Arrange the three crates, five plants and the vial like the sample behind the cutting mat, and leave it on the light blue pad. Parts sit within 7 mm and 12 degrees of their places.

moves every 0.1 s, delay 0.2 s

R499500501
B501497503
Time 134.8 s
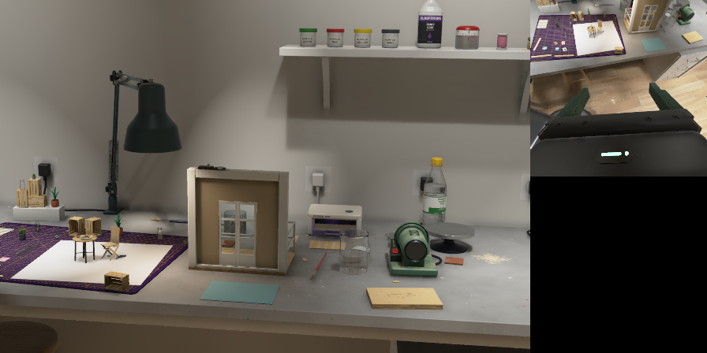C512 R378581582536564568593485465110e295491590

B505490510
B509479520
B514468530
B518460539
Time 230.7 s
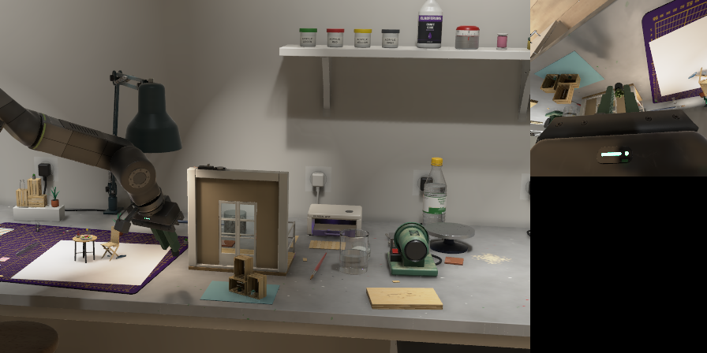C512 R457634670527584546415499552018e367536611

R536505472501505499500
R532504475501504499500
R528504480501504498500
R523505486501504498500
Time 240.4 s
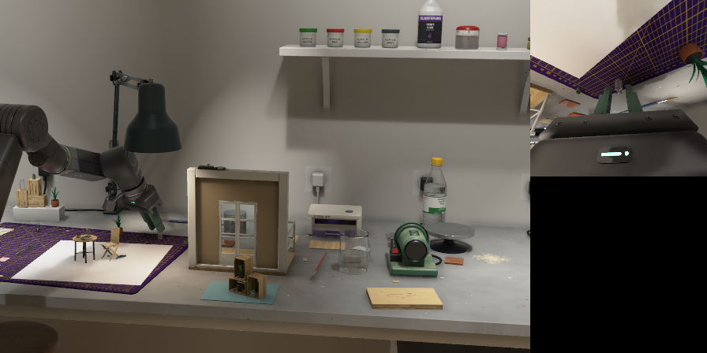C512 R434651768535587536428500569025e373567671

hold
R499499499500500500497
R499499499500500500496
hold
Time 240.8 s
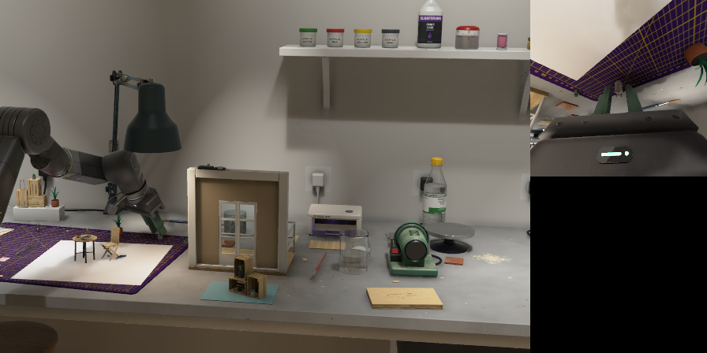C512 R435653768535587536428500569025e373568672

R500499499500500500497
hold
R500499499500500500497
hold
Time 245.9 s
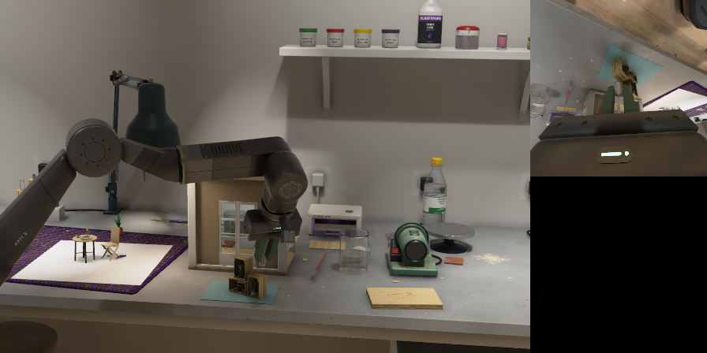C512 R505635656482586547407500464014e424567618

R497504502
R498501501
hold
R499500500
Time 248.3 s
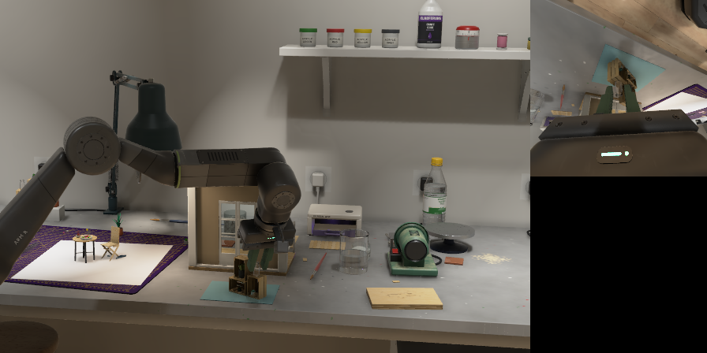C512 R502640659481586547407500464020e423566619

R489483495500506500500
R480485500501510500500
R470490507501514500500
R464495512501517500500
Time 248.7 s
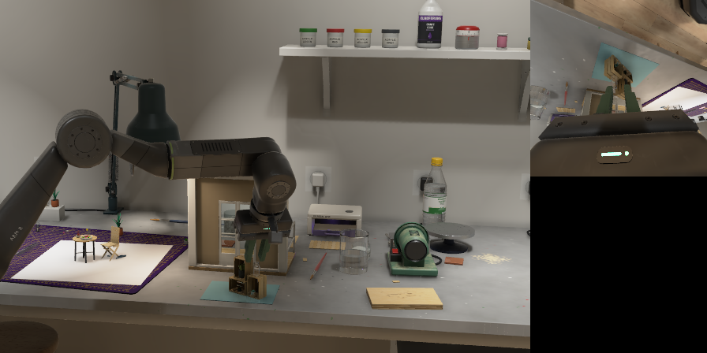C512 R500634657484586548405500469020e420563617

R461498515501518500500
R460499516501519500500
R461501518501519500500
R462502519501518500500
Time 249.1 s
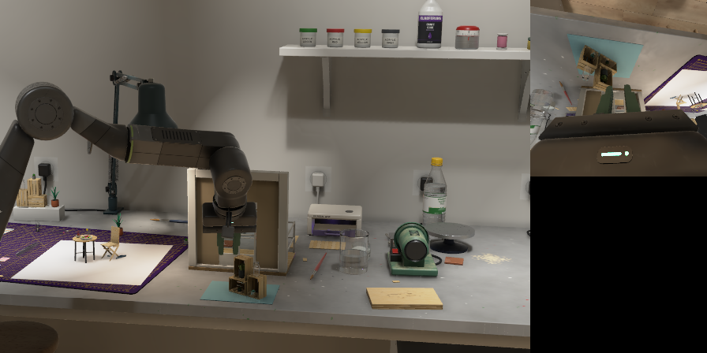C512 R484632662497585552400500495020e403550616

R462503519501518500500
R462503519501519500500
R463504520501519500500
R463504522501518500500
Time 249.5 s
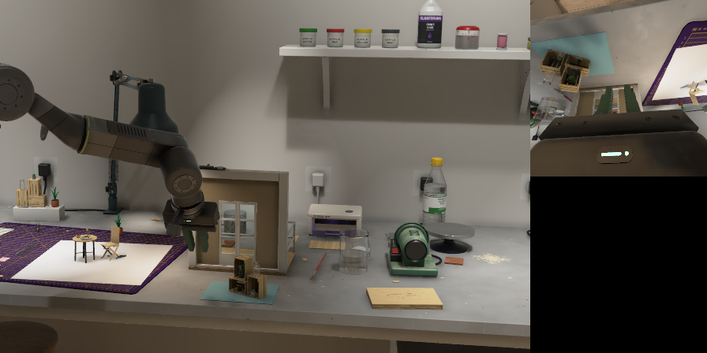C512 R468634671512584552403500523020e384541615

R464504524501518499500
R466505525501519499500
R468505528500519500500
R470505530500519500500
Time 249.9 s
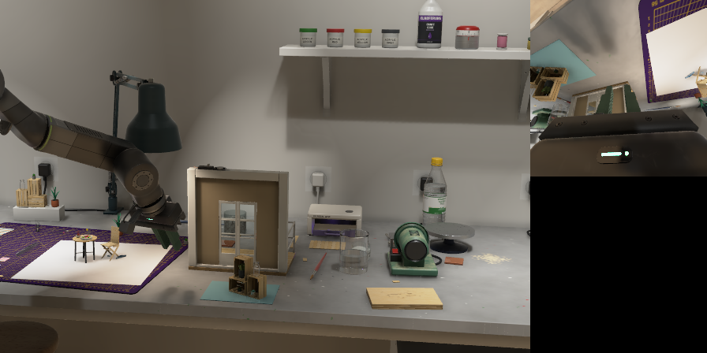C512 R453636681527584548413500549020e370537614

R473505533501519500500
R475505535501518500500
R479505538501518500500
R484505541500519500500
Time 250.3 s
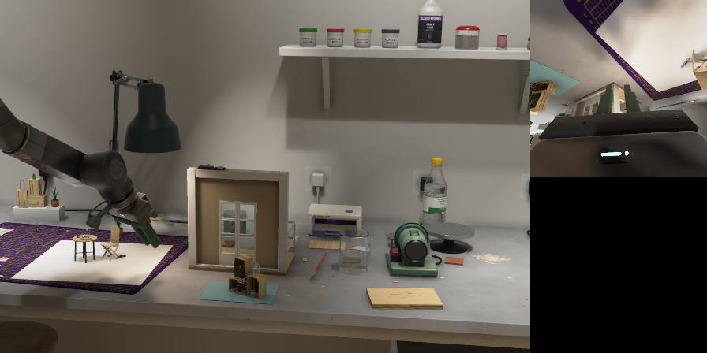C512 R440638694540584538430500571020e363536618

R491505544500519501500
R498503547500519502500
R506502549499518503500
R511501550499517504500
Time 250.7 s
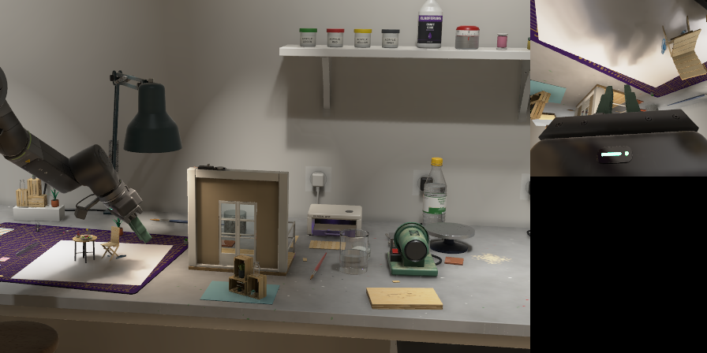C512 R435641713548584525452501588020e364540632

R514500548500516504500
R516499546500515503500
R516499543500513503500
R515500539500512503500
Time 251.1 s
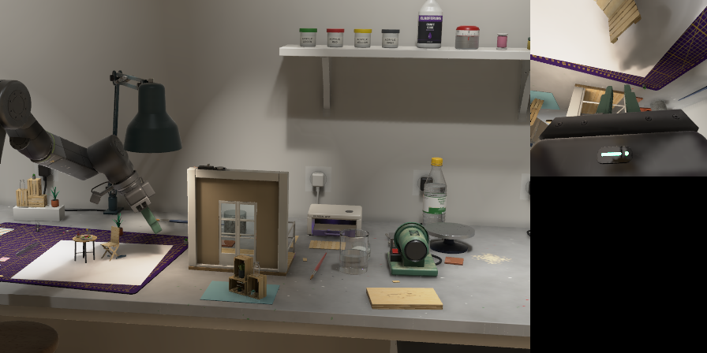C512 R440641735548587512476500597020e369551653

R513500532500510503500
R511502526500508502500
R509504518500505501500
R508508511500503500500
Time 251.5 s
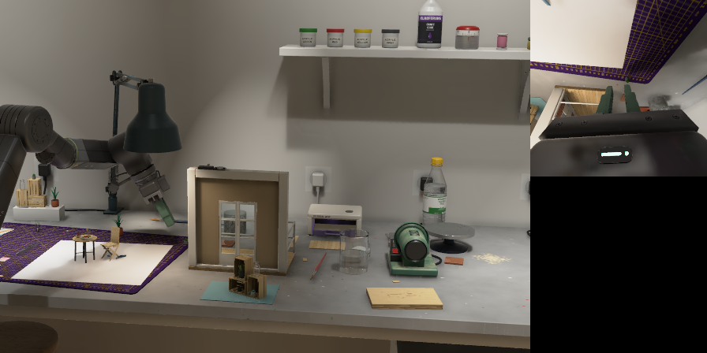C512 R445642749545589503492500600020e375566670

R507511505501502500500
R505512502
R504510500
R503507499
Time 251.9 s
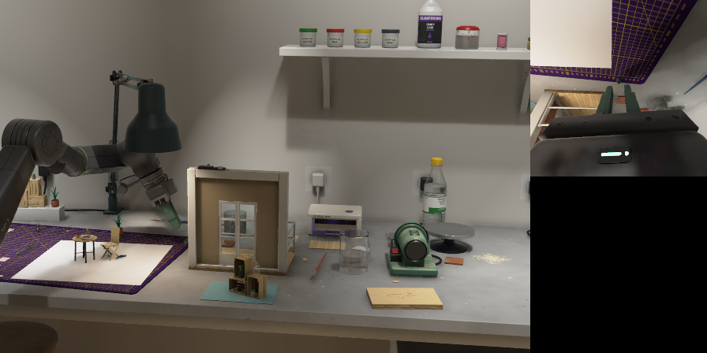C512 R449645755544590500498500600020e378575677

R502505499
hold
R500500500
R500500499
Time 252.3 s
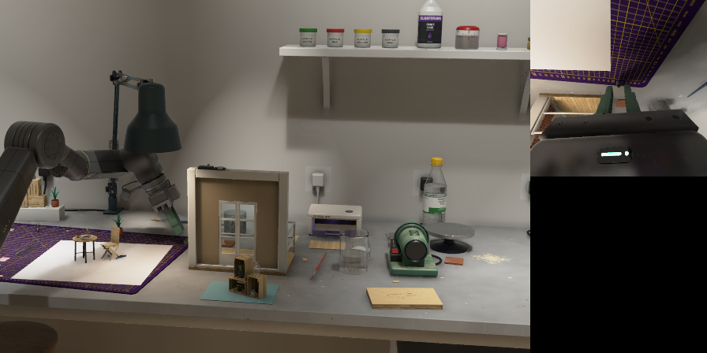C512 R451649755544590501498500600020e379577678

hold
hold
hold
R501503500
R503507500
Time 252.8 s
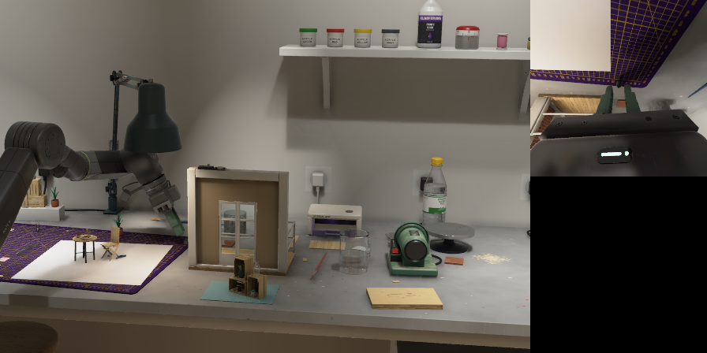C512 R451650755544590501498500600020e379577678

R506511499
R507512499
R505510499
R502505499
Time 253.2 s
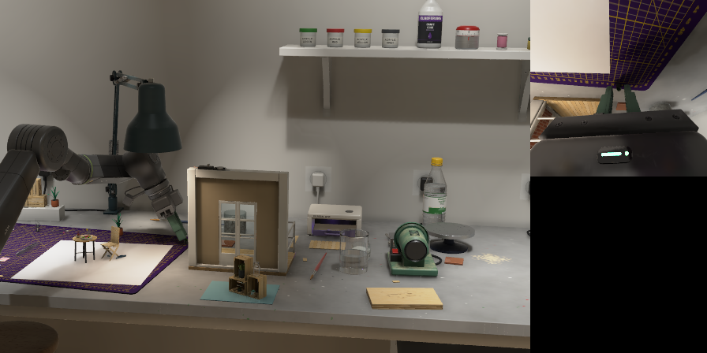C512 R453654755544590501498500600020e381578679

R500501499
hold
R500499500500500500497
R500499499500500500496
R499499499
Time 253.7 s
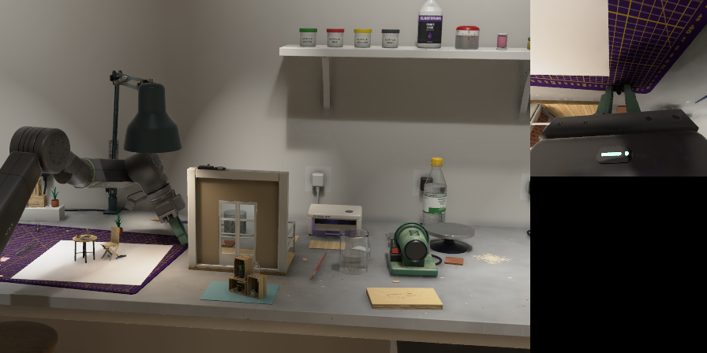C512 R454656755544590501498500600020e382580679

hold
R499499500500500500497
hold
R500499499500500500497
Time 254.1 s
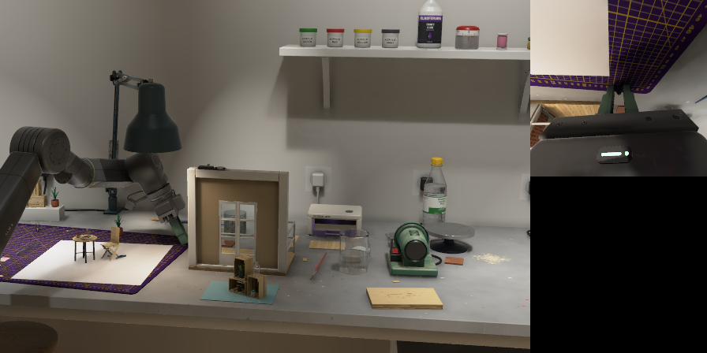C512 R454656755544590501498500600016e382580679

hold
R499499499500500500497
hold
hold
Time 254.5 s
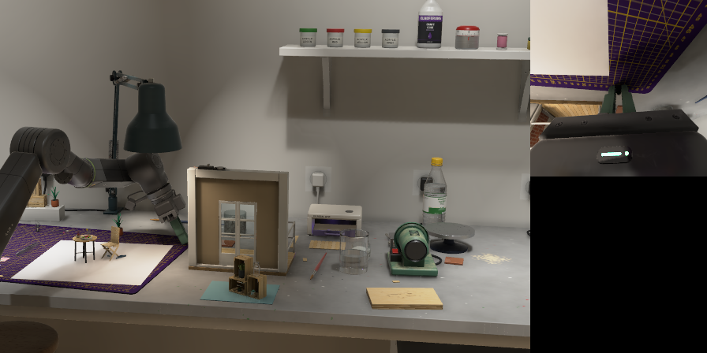C512 R454656756544590501498500600010e382580679

hold
R499496499
R498491499
R495484496
R492479492500499499500
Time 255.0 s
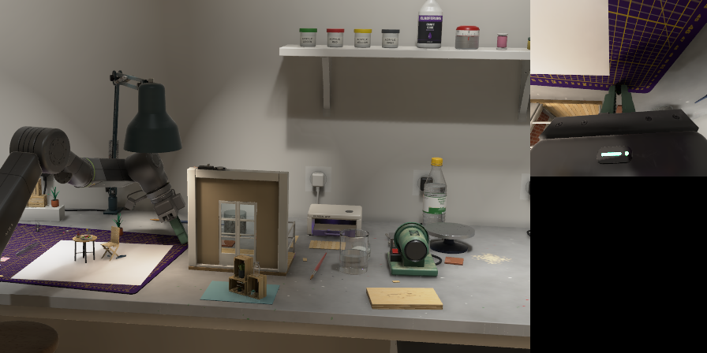C512 R454655755544590501498500600009e382580679

R487475483500497499500
R483475474500495498500
R479476464500494497500
R477479458500493497500
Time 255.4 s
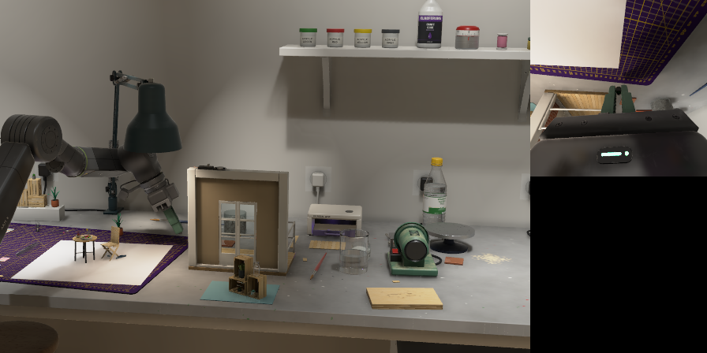C512 R450646750545589502495500600009e379572674

R476480455501492497500
R476481454501492498500
R477481453500492498500
R478481453500492497500
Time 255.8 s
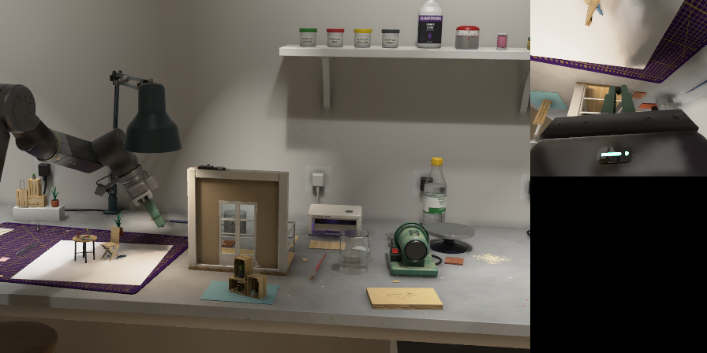C512 R440637732549587509484499599009e370554656

R481481452500492497500
R485481451500491498500
R493483451500490498500
R502486451500490499500
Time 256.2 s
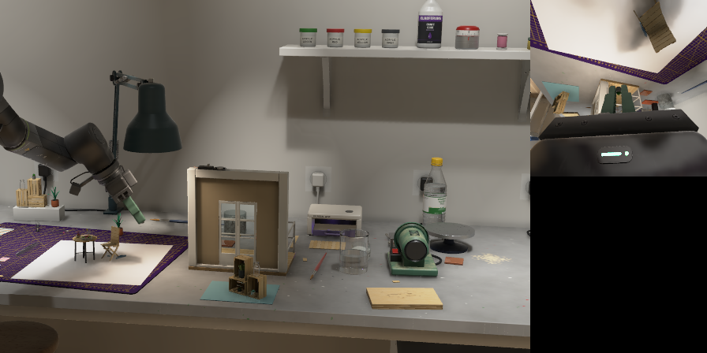C512 R431629712551585515471500596009e362541634

R514490452500489500500
R523494455500489500500
R532496461499489501500
R539496467499489501500
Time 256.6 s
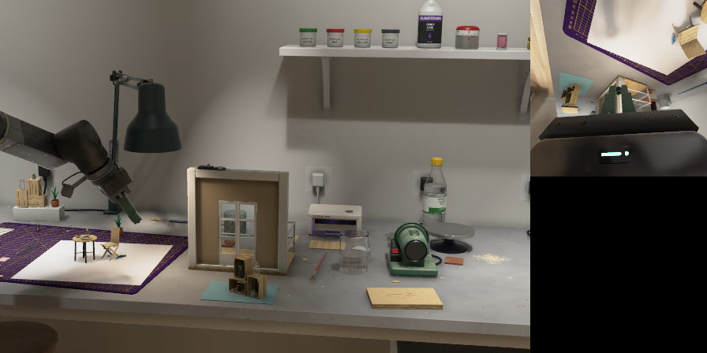C512 R434624691549584524456500590009e356535613

R544496471499489501500
R547497474498489501500
R549498478498490502500
R550499481497490502500
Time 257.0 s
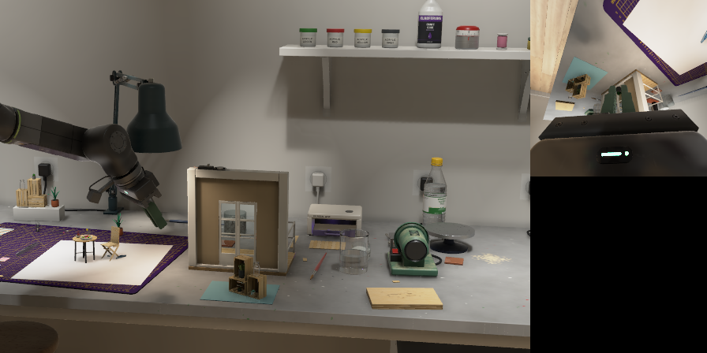C512 R448623678543585531443499582009e358534608

R549500483497490502500
R548501485498491502500
R545501488498492501500
R540502491498493501500
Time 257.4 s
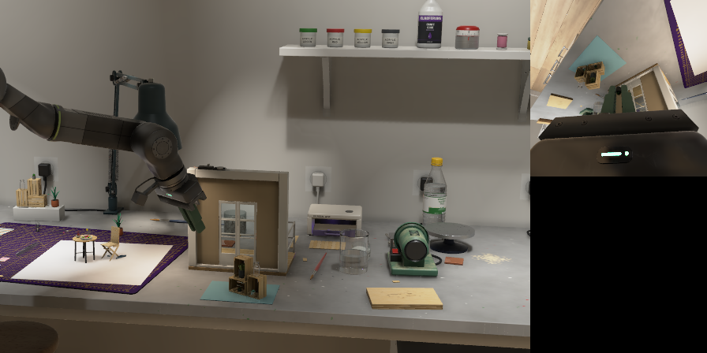C512 R473622668534588534430499571009e371537613

R533503494498494501500
R526505495498496501500
R517508498499497500500
R511511500
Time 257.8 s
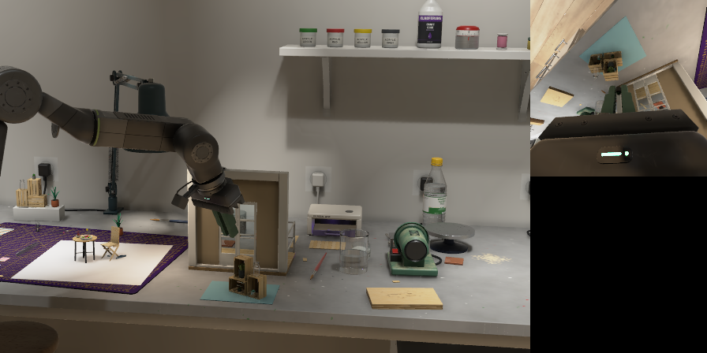C512 R490624665528589535423499564009e387542617

R505513501
R502513502
R500511502
R500508501
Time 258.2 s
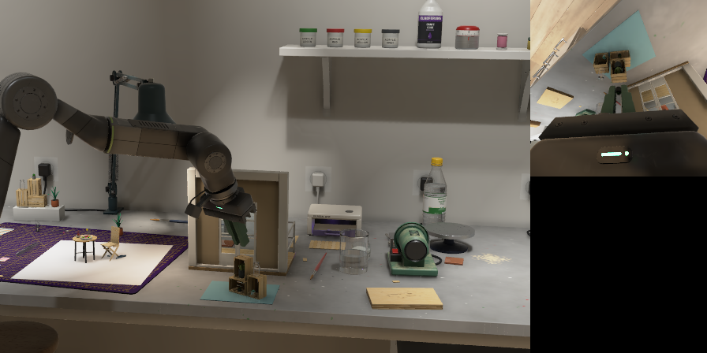C512 R494629665528589535422500562009e393545619

R500505500
R499502500
R499501500
hold
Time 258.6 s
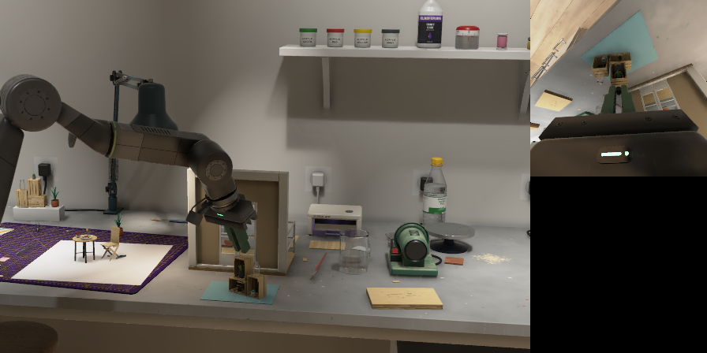C512 R495633665528589535422500562009e395546620

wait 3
R499500500
R499502500
R499504500
R499504500
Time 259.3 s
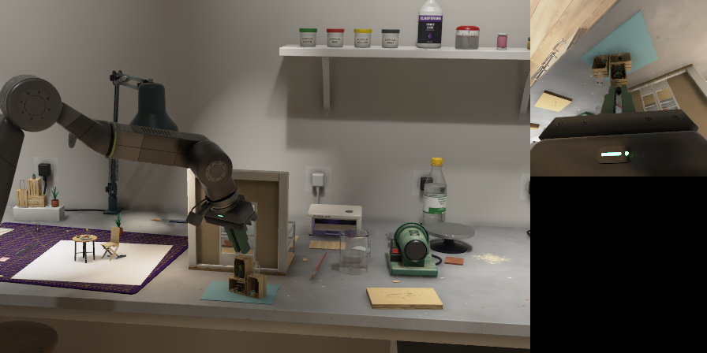C512 R495633665528589535422500562009e395547620

R499503500
R499502499
hold
R499499499500500500509
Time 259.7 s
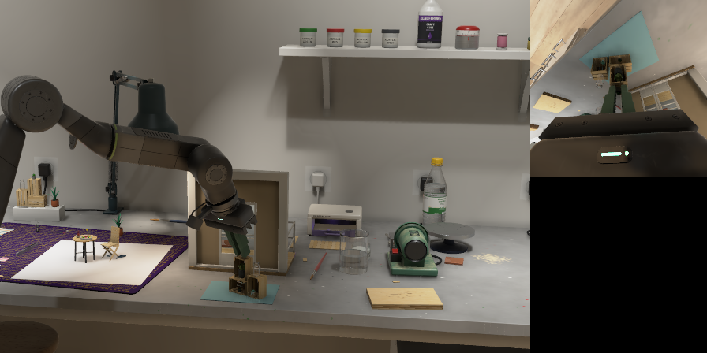C512 R495635665528589535422500562009e396547621

R499499500
hold
hold
hold
hold
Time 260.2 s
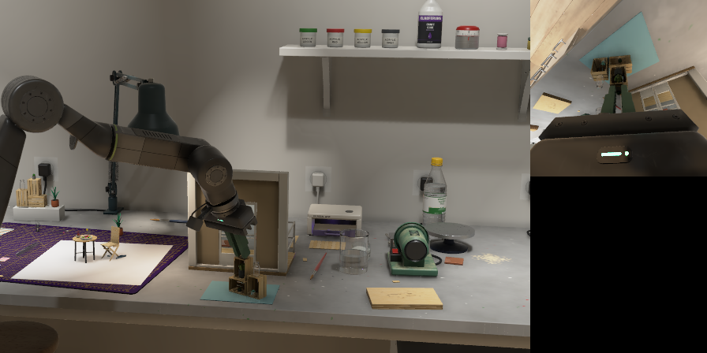C512 R495635665528589535422500562010e396547621

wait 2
R498496498
R496492496
R491487494
R486484494
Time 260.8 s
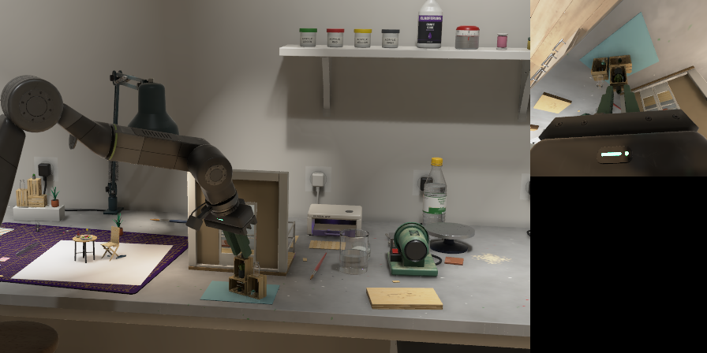C512 R494634665528589535422500562018e395547621

R478483497
R469485503501500499500
R459488510502500498500
R453492515502501498500
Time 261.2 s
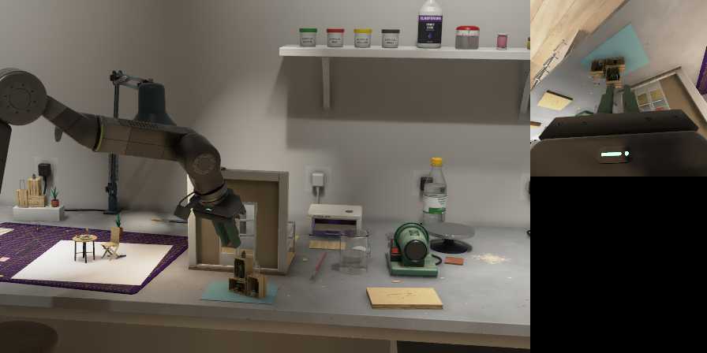C512 R489629663528589535422500562018e389543618

R450494518502501498500
R450495520503500498504
R451495522503501499500
R452496523502501499507
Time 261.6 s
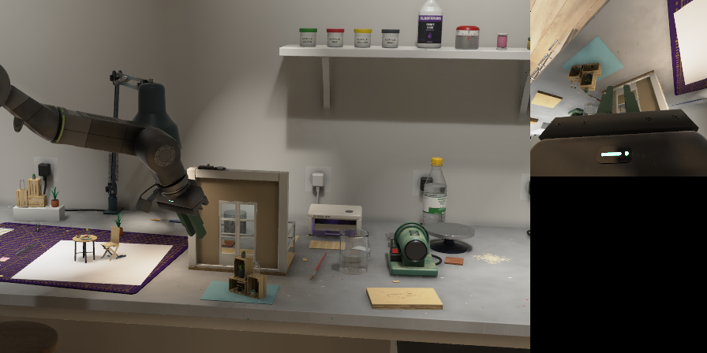C512 R467625671532587538423501563018e373537614

R452497525502501498500
R453498527502501498504
R456501530502501499500
R459503533502501499503
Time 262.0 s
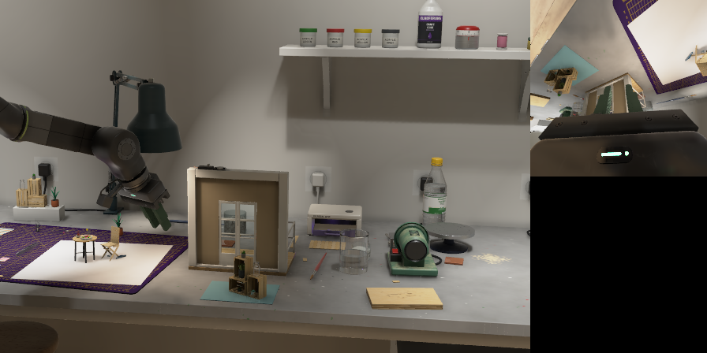C512 R449624680534585540424500564025e360534609

R462504537
R464504540501501500500
R468505543502501500500
R471505544
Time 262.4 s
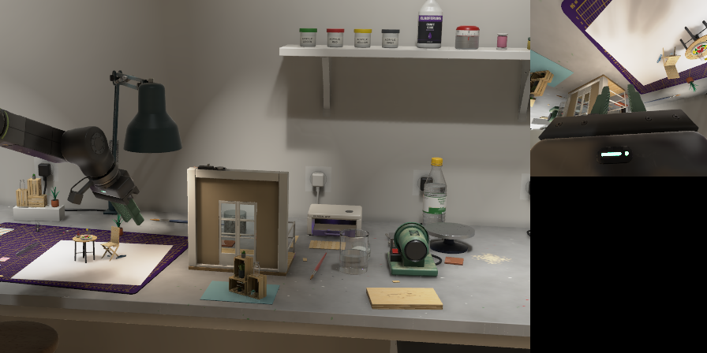C512 R429625696537584541425501566032e355534609

R473505546501501499500
R474505547501501499500
R475506547
R476507546502500499500
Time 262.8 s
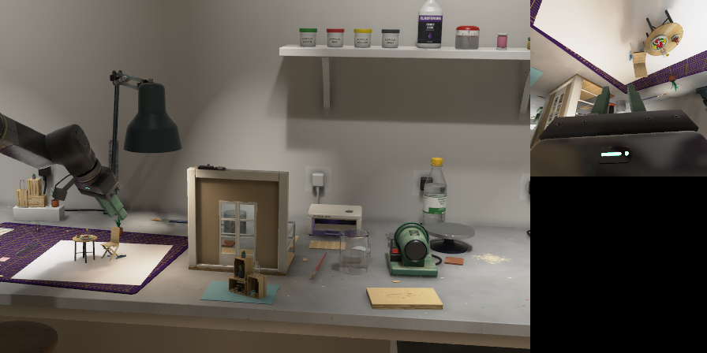C512 R416627716538583541426501567032e356536619

R476510546502501499500
R476513545502501499500
R478516542503501499500
R480518539503500498500
